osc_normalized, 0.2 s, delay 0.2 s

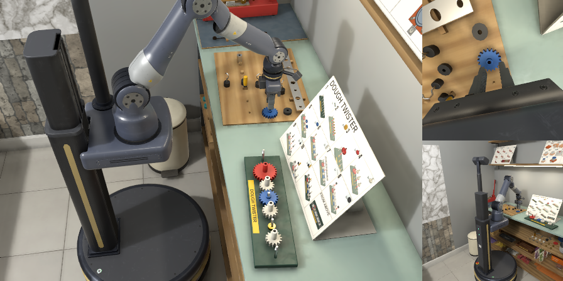R 539 63 68, 0 -1 -100, -9 -100 1, 28. Base. Camera 192 -1176 1162, 7 70 -71, 99 -12 -2

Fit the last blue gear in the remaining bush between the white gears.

[0.000, 0.000, 0.000, 0.000, 0.000, 0.000, 0.49, 0.000, 0.000, 0.000]
